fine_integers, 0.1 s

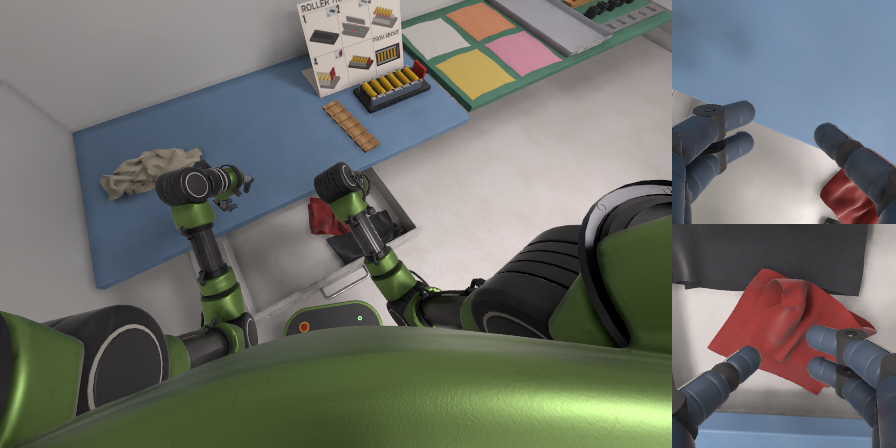R 448 -110 850, 7 2 -100, -49 87 -1, 30, tips 0 -24 146, 12 23 147, -12 23 147. L 507 220 902, 24 9 -97, 63 -77 9, 39, tips 0 29 146, 12 -27 147, -12 -27 147. Base. Head -9 66. Camera 92 -8 1544, 40 -6 -91, -15 -99 0
44779,-11020,84991,-7776,29705,112,2998,0,-2413,14564,1151,2296,14695,-1151,2294,14657,50681,21990,90171,-29256,-10610,-4087,3925,0,2895,14576,1152,-2731,14708,-1152,-2750,14709,0,0,0,-1493,11488

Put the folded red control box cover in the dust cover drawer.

46604,-10936,82638,-5641,30002,348,3009,0,-2451,14559,1152,2309,14690,-1151,2307,14651,50688,22012,90156,-29255,-10610,-4083,3981,0,2928,14574,1151,-2677,14700,-1152,-2768,14707,-16,7,1,-1489,11487
